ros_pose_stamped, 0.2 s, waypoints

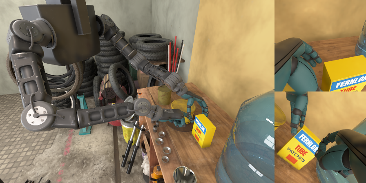R 648 -76 150, 46 7 -89, 74 53 42, 0, tips 33 78 95, 29 110 121, 6 40 64, -10 37 59. L 709 73 137, 33 -47 -82, -81 -58 1, 72, tips 15 -3 124, 21 -90 125, 4 -90 125, -12 -91 122. Base. Camera 695 -572 622, -40 77 -50, 90 44 -4
right_pose: {position: {x: 0.6481, y: -0.0757, z: 0.1504}, orientation: {x: 0.463, y: 0.854, z: 0.145, w: 0.188}}
right_gripper: {position: 0.0000}
right_thumb: {thumb_x: 0.0330, thumb_y: 0.0779, thumb_z: 0.0948}
right_index: {index_x: 0.0286, index_y: 0.1100, index_z: 0.1211}
right_middle: {middle_x: 0.0057, middle_y: 0.0399, middle_z: 0.0642}
right_ring: {ring_x: -0.0101, ring_y: 0.0375, ring_z: 0.0589}
left_pose: {position: {x: 0.7091, y: 0.0728, z: 0.1365}, orientation: {x: 0.850, y: -0.434, z: 0.264, w: 0.141}}
left_gripper: {position: 0.0720}
left_thumb: {thumb_x: 0.0152, thumb_y: -0.0032, thumb_z: 0.1244}
left_index: {index_x: 0.0210, index_y: -0.0902, index_z: 0.1253}
left_middle: {middle_x: 0.0041, middle_y: -0.0902, middle_z: 0.1252}
left_ring: {ring_x: -0.0124, ring_y: -0.0910, ring_z: 0.1216}
base: {forward: 0.0000, left: 0.0000, turn_left: 0.000}

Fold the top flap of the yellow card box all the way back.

right_pose: {position: {x: 0.6570, y: -0.0712, z: 0.1424}, orientation: {x: 0.464, y: 0.853, z: 0.144, w: 0.188}}
right_thumb: {thumb_x: 0.0330, thumb_y: 0.0778, thumb_z: 0.0948}
right_middle: {middle_x: 0.0056, middle_y: 0.0395, middle_z: 0.0648}
right_ring: {ring_x: -0.0100, ring_y: 0.0375, ring_z: 0.0588}
left_pose: {position: {x: 0.7224, y: 0.0571, z: 0.1115}, orientation: {x: 0.848, y: -0.437, z: 0.264, w: 0.140}}
left_gripper: {position: 0.0631}
left_thumb: {thumb_x: 0.0152, thumb_y: -0.0081, thumb_z: 0.1244}
left_index: {index_x: 0.0210, index_y: -0.0852, index_z: 0.1253}
left_middle: {middle_x: 0.0041, middle_y: -0.0853, middle_z: 0.1252}
left_ring: {ring_x: -0.0124, ring_y: -0.0860, ring_z: 0.1217}
